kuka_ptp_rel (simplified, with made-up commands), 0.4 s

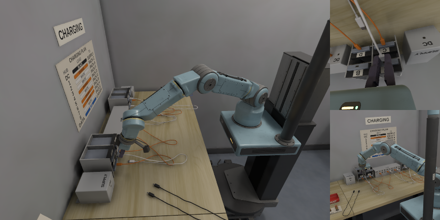R joints -29 60 -8 58 -16 49 15, 741 289 111, 38 0 -93, -1 100 0, 11. Torso joints 527. Base. Camera 555 872 707, -1 -84 -54, -100 3 -2

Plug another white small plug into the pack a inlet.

PTP_REL {A1 0.59, A2 1.29, A3 0.13, A4 -2.86, A5 -0.26, A6 1.77, A7 -1.09}
GRIP(0.0)
